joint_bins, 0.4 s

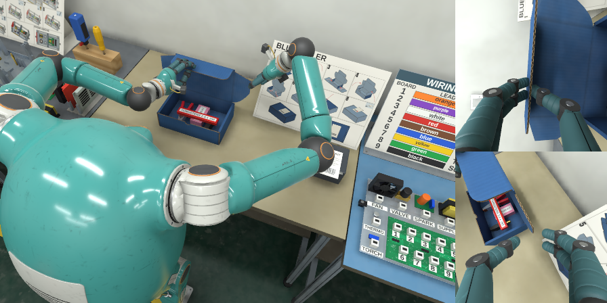R joints 67 53 -28 83 88 -86 59, 582 -194 1016, 21 51 -84, 91 -40 -2, 35, tips 0 -27 145, 12 25 146, -12 26 146. L joints 72 47 -75 127 -14 -80 94, 534 38 1029, 96 -24 -14, -15 -2 -99, 0, tips 0 5 143, 12 -10 148, -12 -10 147. Torso joints 473. Base. Camera -243 -363 1734, 57 17 -80, 36 -93 5

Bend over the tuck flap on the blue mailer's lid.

128 128 128 128 128 128 128 71 128 128 128 128 128 128 128 128 128 110 117 112 99 54 138 146 0 128 127 128 128 127 129 128 128 128 128 128 128 128
